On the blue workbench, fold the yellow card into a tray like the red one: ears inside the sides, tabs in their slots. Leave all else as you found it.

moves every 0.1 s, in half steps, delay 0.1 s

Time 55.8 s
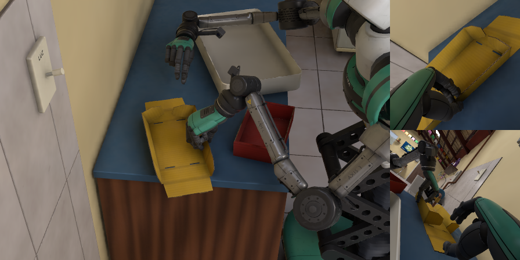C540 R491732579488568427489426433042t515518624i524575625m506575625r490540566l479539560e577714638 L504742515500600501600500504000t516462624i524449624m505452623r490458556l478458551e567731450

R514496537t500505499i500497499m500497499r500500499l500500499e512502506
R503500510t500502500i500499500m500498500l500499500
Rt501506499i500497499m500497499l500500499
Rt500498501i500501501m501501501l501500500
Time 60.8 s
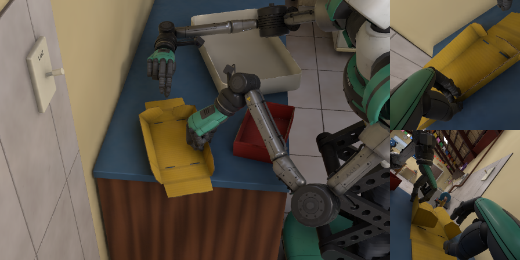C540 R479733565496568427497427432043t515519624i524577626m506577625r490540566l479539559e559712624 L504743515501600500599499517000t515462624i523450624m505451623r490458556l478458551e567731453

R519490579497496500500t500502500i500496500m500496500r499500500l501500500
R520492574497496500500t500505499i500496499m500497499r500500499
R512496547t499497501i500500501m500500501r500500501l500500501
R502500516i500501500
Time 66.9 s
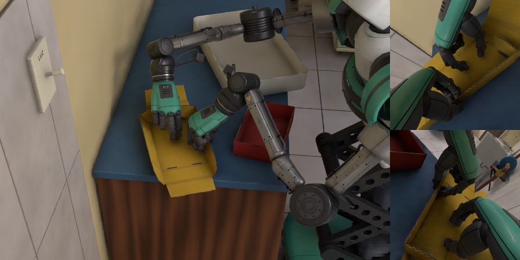C540 R485744531501600495517495402031t516524624i523570626m507570625r490540566l479539559e545703603 L504742515502600499599498517001t515465625i524448624m505450623r490458556l478458551e566732454

R503534500502500499500 L498452494504492502500t500502499i500497500m500497500
L485454494511492501500t500508499i500489501m500488502r500502503l500501501
L473460491518494501500t500503499i500494501m501494502e489490499
L457472488526496500500t500506500i500492501m501491502r500501506l501502505
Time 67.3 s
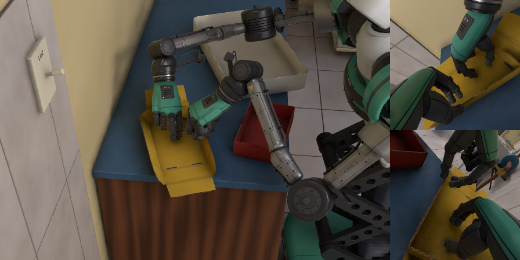C540 R485744531500600498517498401031t515524624i523570626m507570625r490540566l479539559e545703603 L504732515500600505598499522012t515469624i524442625m505443624r490459558l478459551e564730456

Ri500499500m500499500 L445482485534500501500t500502500r500501504l501501503
Rt501504500i500496499m500497499r500500499l500500499 L439486484538502500500t500506500i500491500m500490500l501501506
Rt501509499i500494499m499495499r500500497l501500497 L445488485536500500500t500504500i500493500r500500502
Rm499496499 L465494492521500501500m501495500r500500502
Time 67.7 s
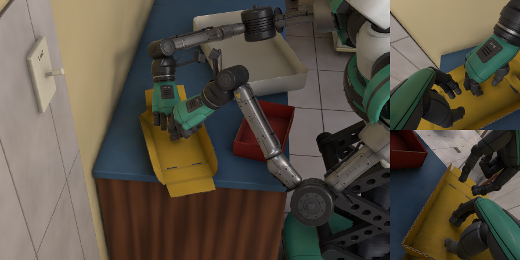C540 R485744531500600498516498401028t515524624i523567625m507568625r490540565l478539559e545703603 L493727512499596529597494522025t515474624i524434625m506434625r490460562l479461557e565730454

Rt500499501i500503501m500503501r500500501l500500501 Lr500500502l500500502
Ri500505501 Lr500500502
hold
Rt500498502i500504500m500501500r500500501
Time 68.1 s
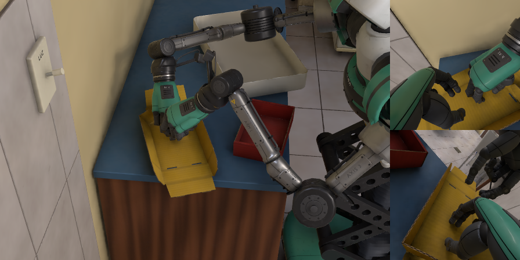C540 R485744532500600498517498401029t515525623i523567625m506569625r490540565l478539559e545703603 L491727512499594535598494521030t515476624i524431625m507431625r490460565l478461559e565731454

Lr500500501
L494504499
L492506499
Ri500499500
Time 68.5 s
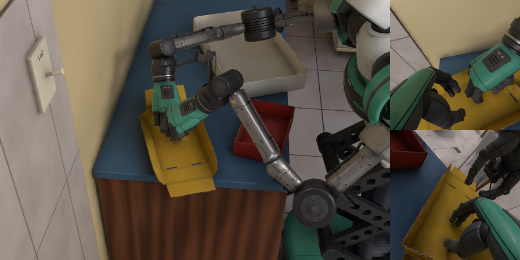C540 R485744531500600498517498401031t515524624i523570625m506570625r490540566l478539559e545703603 L491727512499594534598494521030t515476624i524431625m507431625r490460566l479461560e566731454

hold
L496502501
hold
Lt500501500i500497500
Lt500513502i500483500m500491501r500500504l500500501
Lt500534499i499462495m499472499r499493526l501501512
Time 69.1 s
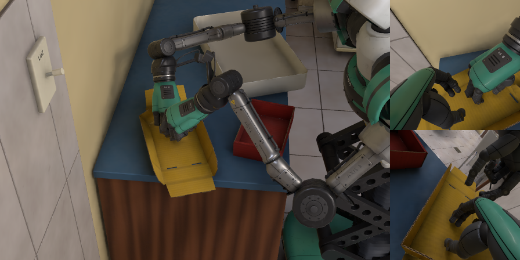C540 R485744531500600498517498401031t515524625i523569625m506570625r490540566l478539559e545703603 L490727512499594534598494521031t515476624i524430625m507431625r490460566l479461560e565731454

Lt500548489i498455489m498455492r496459547l497483538
Lt499544482i497462485m498453484r495424537l493442540
Lt498527484i498477487m498470486r495420509l488419512
Lt501512490i499488491m499486491r502455493l492437488
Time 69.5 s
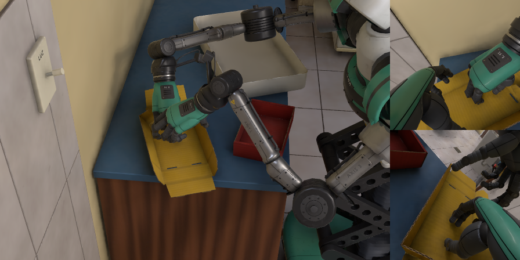C540 R485744531500600498517498401031t515524625i523569625m506570625r490540566l478539559e545703603 L490727512499594534598494521096t514524617i522382616m505386618r485421615l475442600e565731454

Lm499493496r503483493l499473483
Lt502502497r503492495l502492491
L484512502502502496500l501494493
L458534505503504488500m500500499l500496496
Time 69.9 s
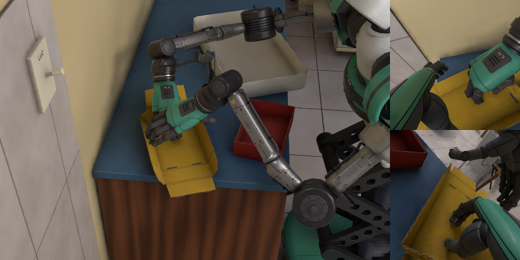C540 R485744531500600498517498401031t515524625i523569625m506570625r490540566l478539559e545703603 L490727512499594534598494521096t515536606i521371607m504370609r487372607l470379588e565731454

L450552504504506482500l500498498
L468560502504506482500
L496550501504504489500
L518526504
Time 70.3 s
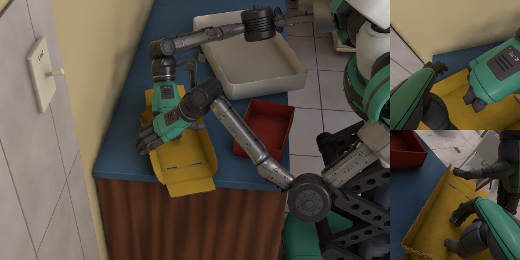C540 R485744531500600498517498401031t515524625i523569625m506570625r490540566l478539559e545703603 L484735513510593536597483517096t516536606i521370607m504370608r488369604l469375583e563730457

L532506508500498503500
L534500511496496508500
Rt500499500 L527508512496494514500
L513518510496492521500
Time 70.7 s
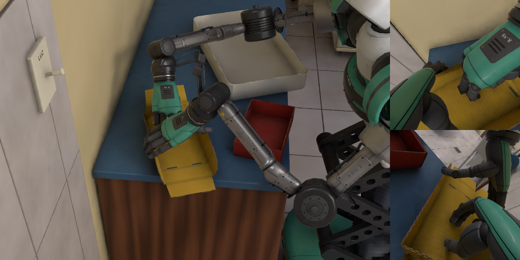C540 R485744531500600498517498401031t515524625i523569625m506570625r490540566l478539559e545703603 L490738514508593536597485518096t516536606i521370607m504370608r488369604l469374583e567733455

L502520503496492521500t500496505i500505505m500505505r500505505
Rt500500501 L497512492497494512500t500489509i500511509m500510509r500511509
Rt500500501 L493504488t500489509i500511510m500512510r500512510
L490500490t499499501i499499498m500510507r500499498
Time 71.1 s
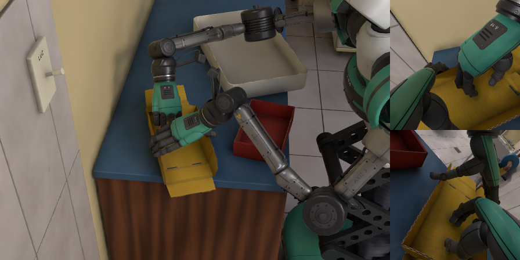C540 R485744531500600498517498401031t515524624i523569625m506570625r490540566l478539559e545703603 L492740515493594534597499523096t516533609i522374611m504374613r488373608l469374583e573737453

L489500493500500497500t498499500i499502500m500499498r499502501l500501501
L489498496t497500499m500497496r499502501
L489496496t499495503i500506504m500499498r499500500
L490496497t500496503i500504503m500502501r500501500l500499499
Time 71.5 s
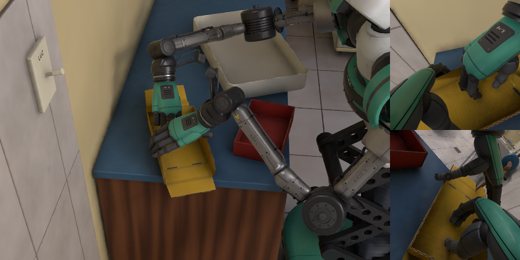C540 R485744531500600498517498401031t515524624i523569625m506570625r490540566l478539559e545703603 L490739514494594534597498523096t515531611i521377613m504378615r488377611l470376584e572736453

L492496499t500497502
L492494499m500502501r501500500
R500514500 Lt500499501i500501501r500499500
R500474500 L494502499t500498502i500502501m500501501l500501501
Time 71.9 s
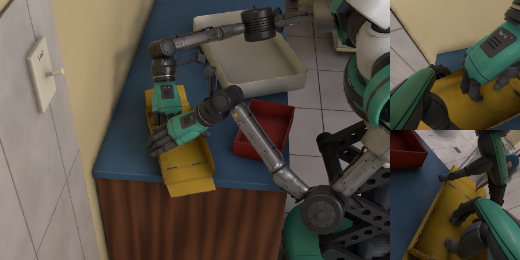C540 R485744531500600498517498401031t515524624i523569625m506570625r490540566l478539559e545703603 L489737513494594534597498523096t515527614i521381615m504380616r488378611l469375583e571735453

R500430500t500499501 L496506501t500499501
R500394503494500499500 Lt499497501m500501501r500501500
R500406523494502499500 Lt499497502i500501501m500502501l500499499
R495442558489504499500t500501499 Lt500496502i500502502
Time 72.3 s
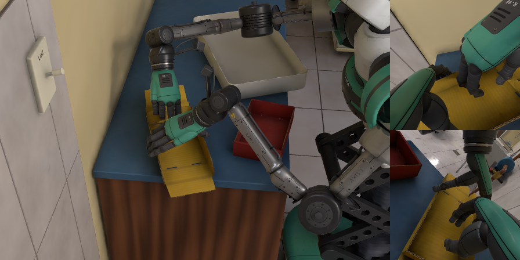C540 R485732531501600496517496401031t515523625i523569625m506570625r490540566l478539559e544699604 L488737513494594534597498523096t516527614i521382616m504381617r488377611l469376584e570735453

R489476590482504496500t500500499i500501500m500501500e522500557 Lt500496502i500504502m500503501r500499500
R484494609478504495500e528508562 Lt500495502i500505502m500503501
R485498614476506496500t500499500e529512556 Lt500494503m500502502l500501501e499498493
R487502612476506496500e530514548 Lt500494503i500503502r500501501
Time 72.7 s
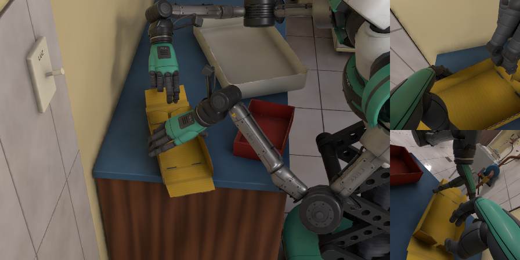C540 R483723547502599485514485402032t515524624i523570625m506570625r490540566l478539559e547698614 L489737513494594534597498523096t515524616i521385618m504384618r488377611l469375583e571735453

R489504603475506497500t500499500i500501500e528512539 Lt500494503i500503502m500501501
R495510588472506497500e525516531 Lt500493503i500504502m500502501r500502501l500499499
R500514571468506498500m500501500 Lt500492503i500506502m500503501r500502501
R505520555465506497500 Lt500491503i499507502m500504501
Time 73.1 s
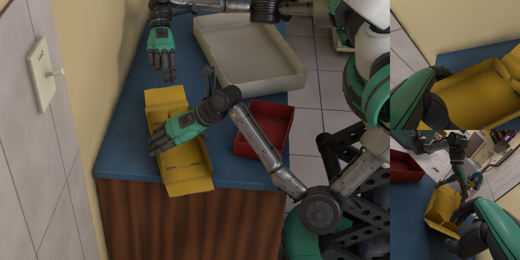C540 R481724568503594466509466406033t515523624i523571625m506571625r490540566l478539559e553701623 L489737513494594534597498523096t516521617i521386619m504385620r488378612l469375584e570735453

R508522545463506499500t500499500i500501500m500501500 Lt500490504i499507503m500504501
R510522538462506497500 Li499507503m500504501r500501501l500501501
R511524537462506497500m500501500 Lt500489504i500508503
R511526537462506497500 Lt500487505i500509504m500505502r500502501
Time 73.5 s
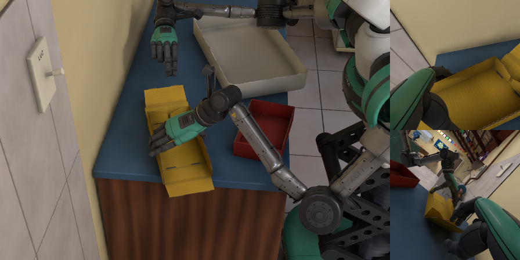C540 R482727578502581442504442419035t515522624i523572625m506572626r490540566l478539559e559707626 L489737513494594534597498523096t516520618i521386619m504386620r488379613l469375584e570735453

R508522529468504498500 Lr500502501
R504512515 Lm500506502
Lt500486505i499510504
R500498497500500500500
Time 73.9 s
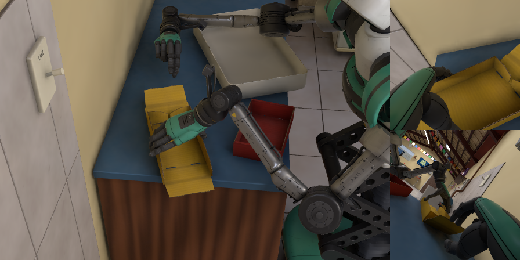C540 R484731583501567425500425433036t515522624i523572625m506572626r490540566l478539559e561712625 L489737513494594534597498523096t516520618i521387620m504387621r488381614l469376584e570735452

hold
Lm500507502r500501501
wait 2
R501500502 Li500511503r500502501
hold
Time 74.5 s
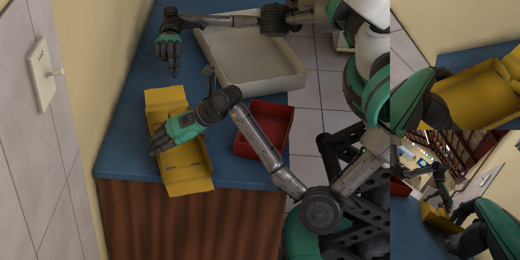C540 R484730583501567425500425433036t515522624i523572625m506572626r490540566l478539559e561713626 L489737513493594534597499523096t516520618i521387620m504387621r488383615l469376584e570735452

R502500499
hold
R500500500
R499502498500498500500
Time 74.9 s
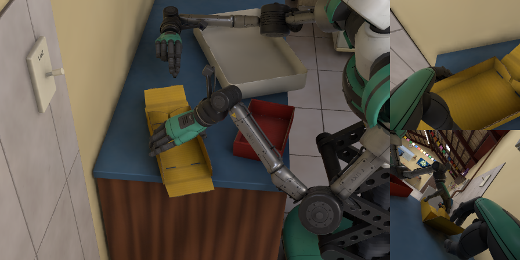C540 R484730583501567425500425433036t515522624i523572625m506572626r490540566l478539559e561713626 L488737513494594534597498523096t516520618i521387620m504387621r488384616l469376584e570735452

R498516478506488501500
R500530454512474503500
R500536442514470502500 Lt499486504i499509503m500508502
R503530442514472502500
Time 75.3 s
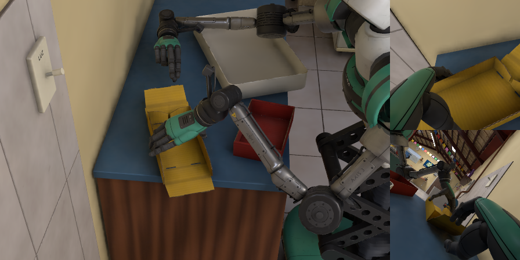C540 R484734579507570429507428431036t515522624i523572625m506572626r490540566l478539559e557711621 L489737513494594534597499523096t516520618i521387620m504387621r488384616l469376584e570735452

R505516448511482501500
R507500451508492501500
R512496450e514516514 Lt503487504
R511482459506500501500
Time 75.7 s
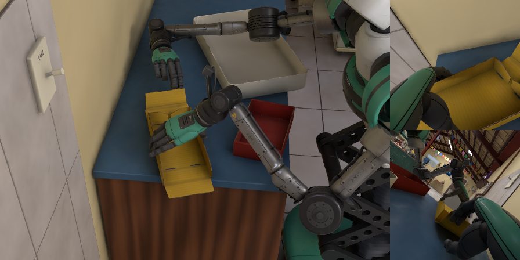C540 R486737568516575435518433428036t515522624i523572625m506573625r490540566l478539559e551710613 L488737513493594534597499523096t513520618i520387619m503387621r488384616l469376584e570735452

R510478461506502501500
R510478461504502502500
R509484460504500502500
R509488460504500502500
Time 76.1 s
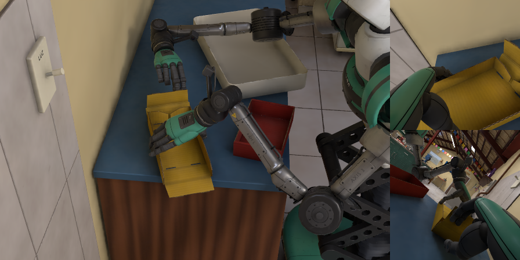C540 R488733559515577438518436425035t515522624i523572625m506572625r490540566l478539559e554712616 L488737513493594534597499523096t515520618i521387620m504387621r488384616l469376584e570735452

R508494455508500501500
R506498452511500501500t500499500i500502500m500501500
R501506453517500505500
R499518460521500507500i501503500
